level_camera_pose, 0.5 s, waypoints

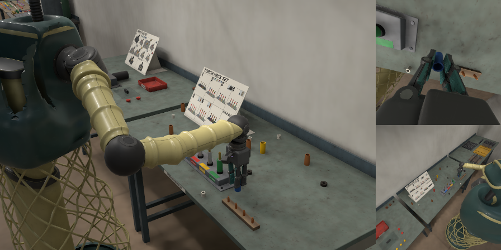R 146 869 1317, 0 100 0, 49 0 -87, 22. Base. Camera 957, -2 43 90, 100 5 0
R536717579500600500549500413022 B500500500

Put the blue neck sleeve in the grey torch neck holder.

R534691584500600500549500413013
